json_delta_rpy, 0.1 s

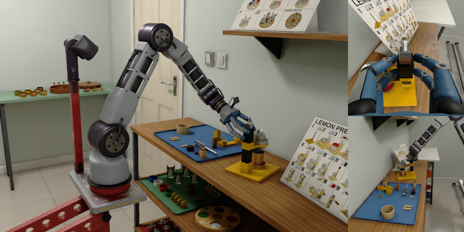R 853 -165 1010, 23 -82 -52, -96 -27 -1, 31, tips 19 -24 147, 18 23 147, -18 23 146, -18 -24 147. Base. Camera -102 -1180 1449, 49 83 -26, 86 -50 1

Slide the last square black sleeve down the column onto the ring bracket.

{"arm": {"position": {"x": -1.7, "y": 5.7, "z": 3.6}, "rotation": {"roll": 0.1, "pitch": 0.1, "yaw": 0.0}, "grip": 0.33}}
